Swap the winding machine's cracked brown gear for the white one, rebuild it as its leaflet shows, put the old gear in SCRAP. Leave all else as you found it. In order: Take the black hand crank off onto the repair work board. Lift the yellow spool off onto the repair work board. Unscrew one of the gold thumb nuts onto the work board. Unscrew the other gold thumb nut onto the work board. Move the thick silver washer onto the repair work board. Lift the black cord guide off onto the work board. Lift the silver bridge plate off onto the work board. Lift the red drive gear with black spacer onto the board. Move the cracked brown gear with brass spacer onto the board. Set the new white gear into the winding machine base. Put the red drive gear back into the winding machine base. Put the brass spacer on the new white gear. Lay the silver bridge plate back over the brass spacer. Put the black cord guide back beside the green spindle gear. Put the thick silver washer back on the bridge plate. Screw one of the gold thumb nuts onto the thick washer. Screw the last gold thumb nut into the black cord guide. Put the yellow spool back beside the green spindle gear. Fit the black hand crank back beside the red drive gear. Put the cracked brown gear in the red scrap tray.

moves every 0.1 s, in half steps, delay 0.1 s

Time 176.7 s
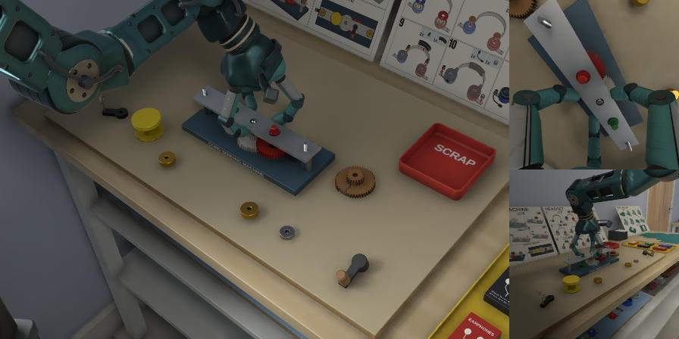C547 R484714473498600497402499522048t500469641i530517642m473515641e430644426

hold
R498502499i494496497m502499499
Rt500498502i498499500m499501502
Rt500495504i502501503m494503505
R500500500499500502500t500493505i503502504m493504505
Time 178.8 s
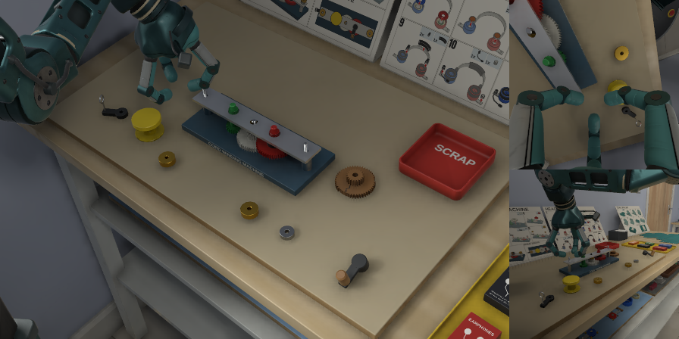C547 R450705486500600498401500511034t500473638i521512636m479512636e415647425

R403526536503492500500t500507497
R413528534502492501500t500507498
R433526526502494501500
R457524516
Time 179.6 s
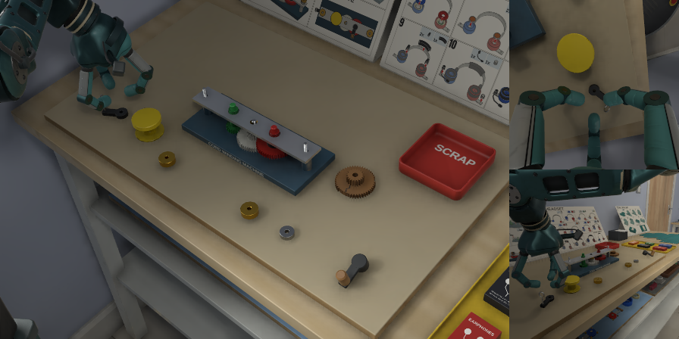C547 R423715495501600500400501503032t500476636i521512636m479512636e406645431

hold
hold
hold
R500516500502496501500
R500532500500494500500
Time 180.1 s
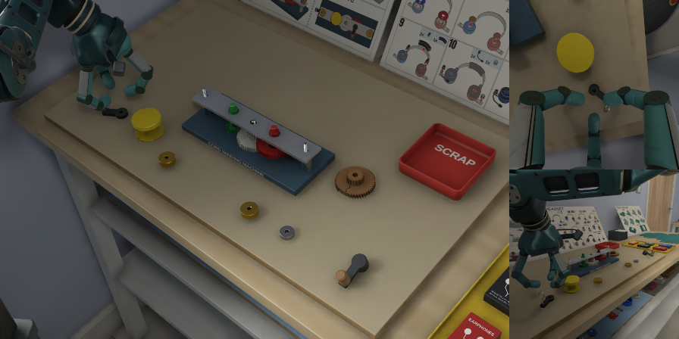C547 R423715496501600500400501503032t500476636i521512636m479512636e406645431

R501544498500492500500
R500544500500490500500
R500538500500492500500
R500526500500494500500
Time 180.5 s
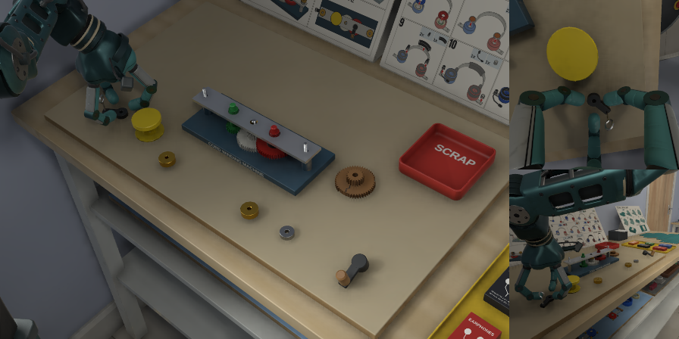C547 R423724495500600499400500497032t500476636i521512636m479512636e406644433

R500514500
hold
hold
Rt500502500i498499500m502499500
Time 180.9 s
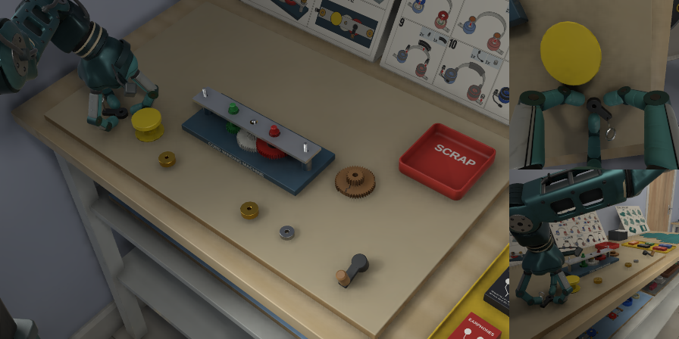C547 R423726495500600500400500495032t500476636i521512636m479512636e406643434

Rt500504500i496498500m504498500
hold
Rt500504500i496498500m504498500
Rt500503500i496498500m504498500
Rt500503500i496498500m504498500
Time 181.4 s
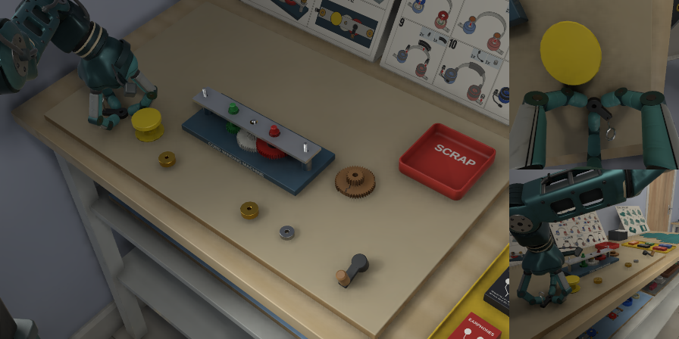C547 R423726495500600500400500495022t500481636i517510636m483510636e406643434

Rt500504500i496498500m504498500
Rt500499500i499500500m501500500
Rt500501499i497498498m503498498
Rt500502498i495497497m504498497
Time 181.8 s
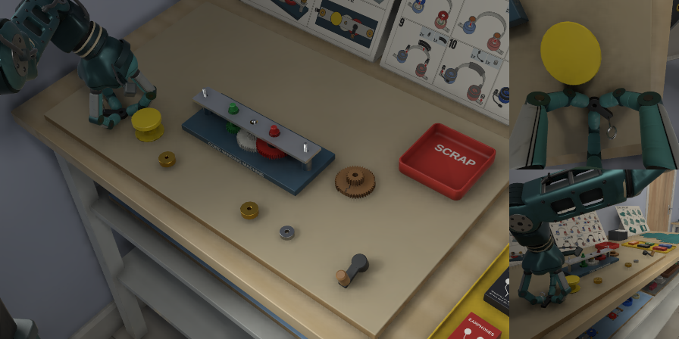C547 R423726495500600500400500495019t500482637i515509637m485509637e406643434

Ri496498497
Rt500503498i495497497m504497497
hold
hold
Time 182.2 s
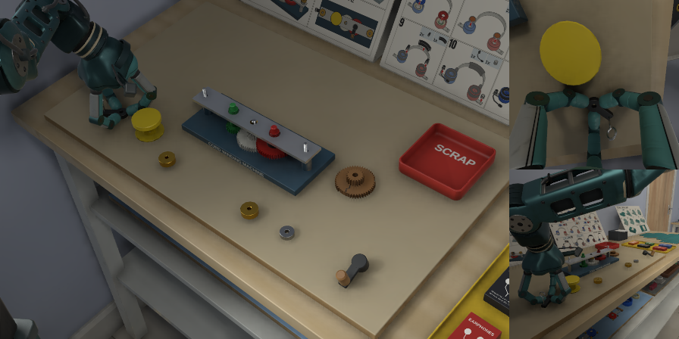C547 R423726495500600500400500495018t500483636i515509636m486508636e406643434

R501474498
R507446498500504500500
R528424495500512500500
R552418492500520500500
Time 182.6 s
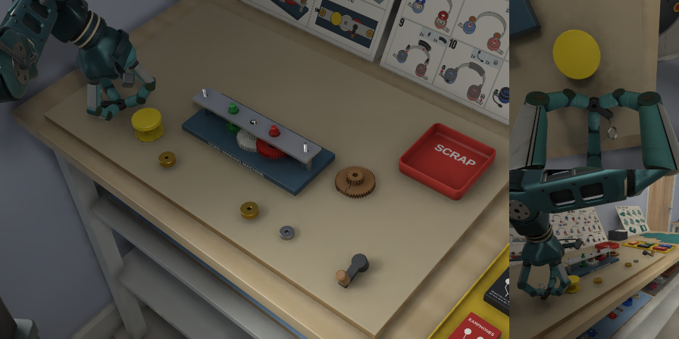C547 R424719495500600500400500497017t500483636i515509636m486508636e406645431

R579432488500528500500
R595454487500534500500
R602470485500538500500
R602480485500540500500
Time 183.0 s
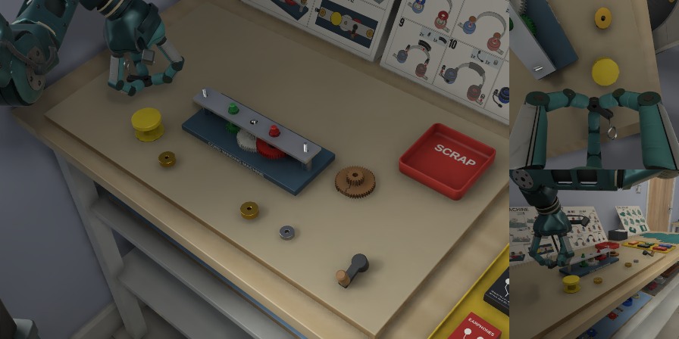C547 R441706493500600500402500518017t500483636i515509636m486508636e412645430

R594492486498536499500
R583504487498532499500
R556514490498520499500
R528520495501510498500
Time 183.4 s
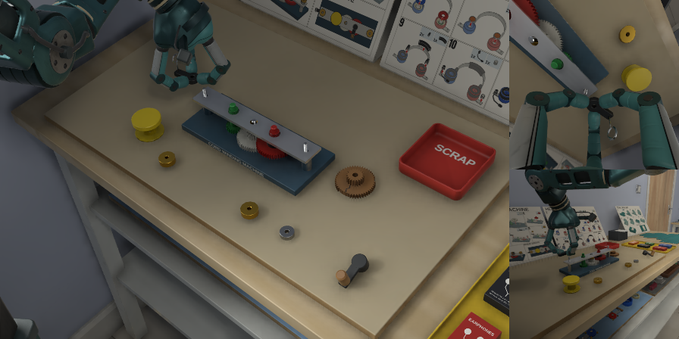C547 R460706490500600500409500542017t500483636i515509636m486508636e421641435

R508516499501504498500
hold
hold
R500500500
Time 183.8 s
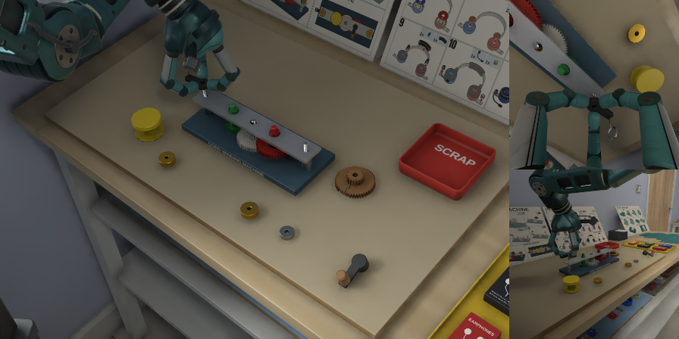C547 R462708489500600500410500545017t500483636i515509636m486508636e423640436

hold
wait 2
R501500498500510500500
R501500498500520500500
R501504498500516500500
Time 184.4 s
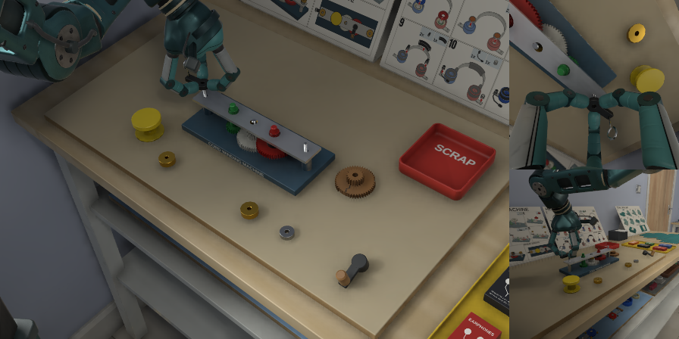C547 R462708489500600500412500547017t500483636i515509636m486508636e423640436

R500508500
R500510500
R500508500
hold
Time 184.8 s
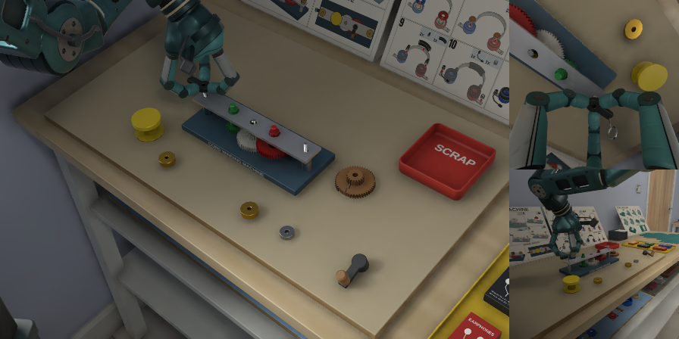C547 R462709489500600500415500553017t500483635i515508636m486508636e424639438

hold
hold
hold
hold
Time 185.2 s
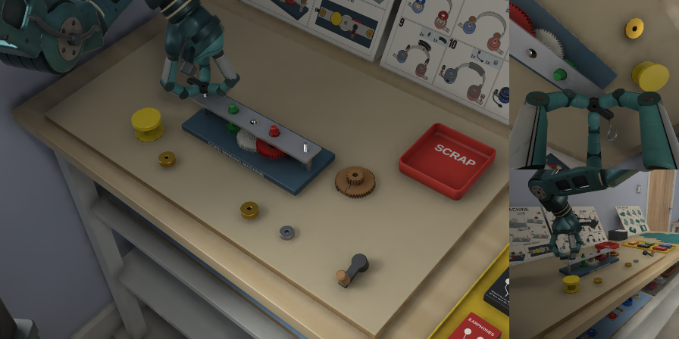C547 R462710489500600500415500553017t500483635i515508636m486508636e424639438

hold
hold
R500508500t500502500i496497498
R501516498
R501516498
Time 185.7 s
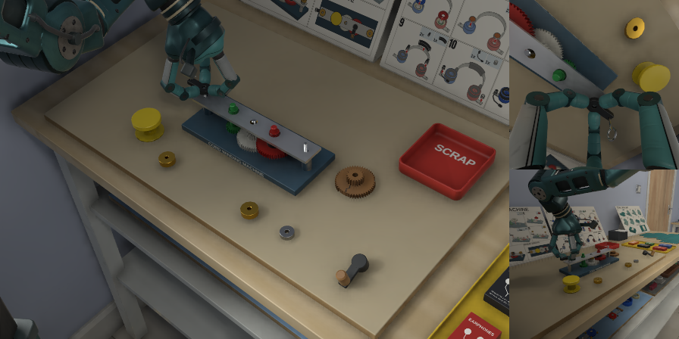C547 R462711489500600500415500553017t500483636i515508636m486508636e424639438

R501512498500502500500
hold
hold
hold
Rt500501500i498499499m502499499
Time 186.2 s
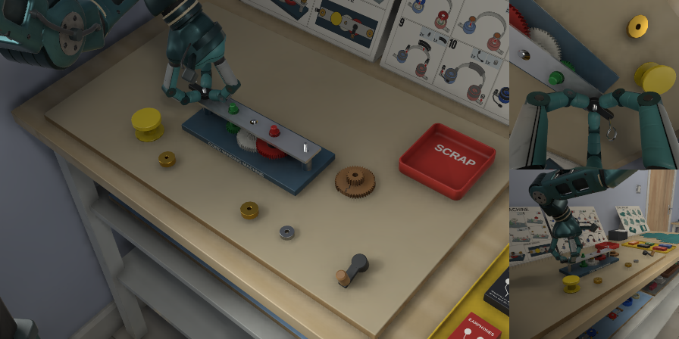C547 R462713489500600500415500553017t500483636i515509636m486508636e424638439

Rt500499500i499500500m501500500
R500502500i501500500m499500500
Rt500498500i501501500m499501500
Rt500498500i502501500m498501500
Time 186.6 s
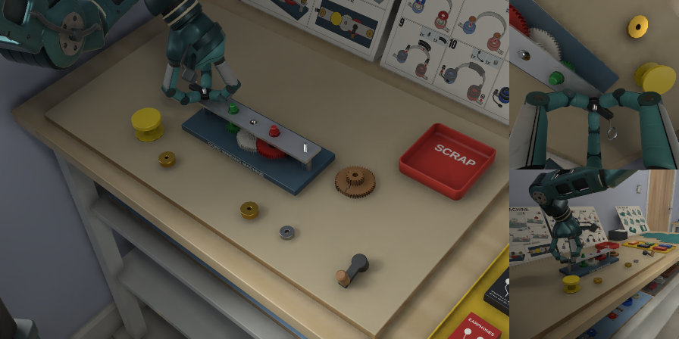C547 R462713489500600500415500553019t500482636i515509636m485509636e424638439

Rt500497500i503502500m497502500
Rt500494500i505503500m495503500
R500500500t500494500i505503500m496502500
hold
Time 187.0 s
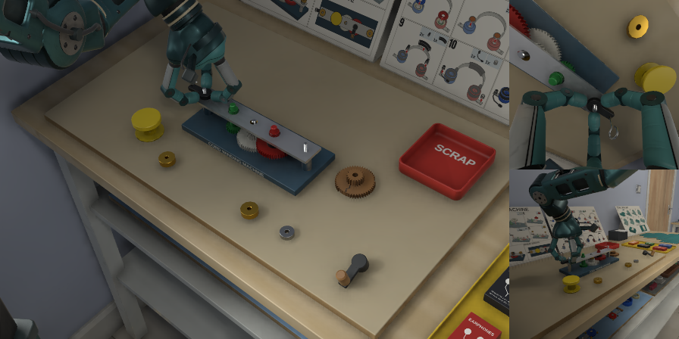C547 R462714489500600500415500553026t500478636i518511636m482510636e424638439

Ri501500500
R500488500t500501500
R500466497
R506452484
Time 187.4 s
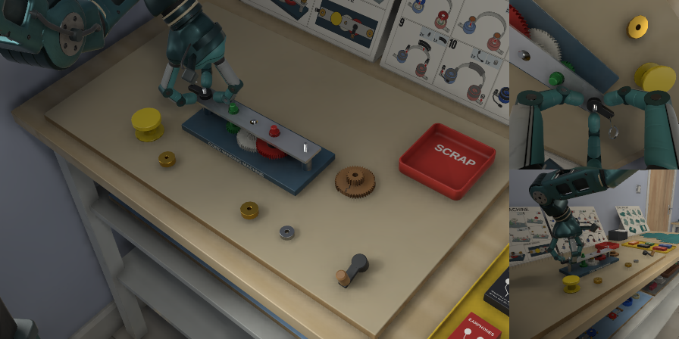C547 R462713489500600500415500553032t500475636i521512636m480512636e424638439

R517454462
R529472438
R539496418
R544516406499502502500
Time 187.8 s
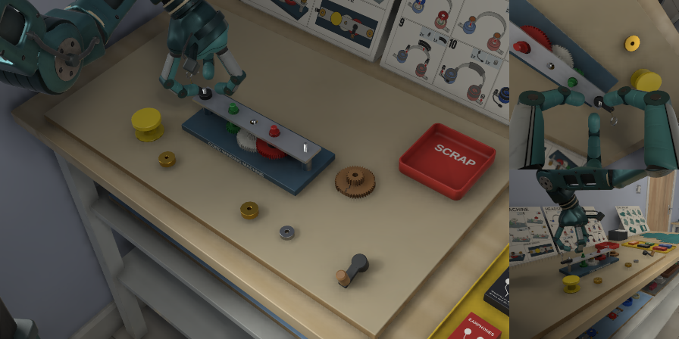C547 R466704482500600501415500553031t500476636i521512636m480512636e423643431

R544526406
R543528407498502499500
R543530407
R543530407
